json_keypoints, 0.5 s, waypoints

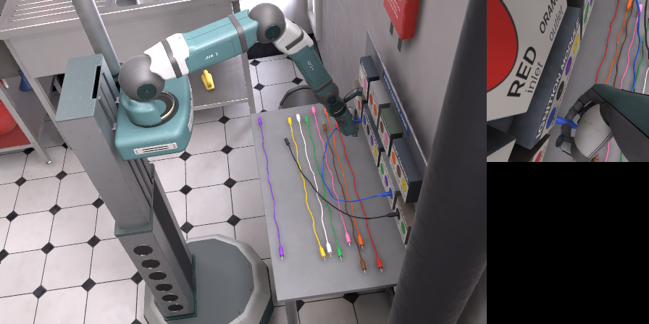R 665 185 108, 51 63 -58, -4 -66 -75, 1, tips 17 35 106, 18 57 108, 7 45 63. Camera 324 -976 1359, -4 64 -76, 99 -9 -13
{"arm": {"points": [603.7, 109.2, 178.0, 665.7, 191.8, 115.9, 664.8, 177.9, 100.2], "thumb": [17.4, 34.9, 105.9], "index": [18.4, 56.8, 107.7], "middle": [6.7, 45.0, 63.3]}}

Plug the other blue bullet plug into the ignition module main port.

{"arm": {"points": [617.7, 110.8, 180.0, 679.5, 193.2, 117.8, 678.7, 180.1, 102.8], "thumb": [21.6, 61.6, 86.8], "index": [24.6, 32.9, 88.7], "middle": [6.7, 45.0, 62.7]}}
